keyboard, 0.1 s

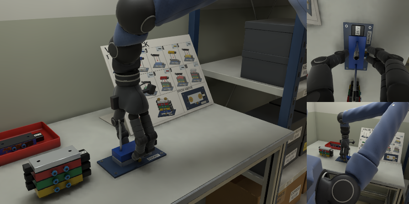R -56 382 671, 3 100 3, 63 1 -77, 48, tips 0 -35 176, 15 35 178, -15 35 178. Base. Camera 427, 0 36 93, 100 0 0

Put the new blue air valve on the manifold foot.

> f1 x15
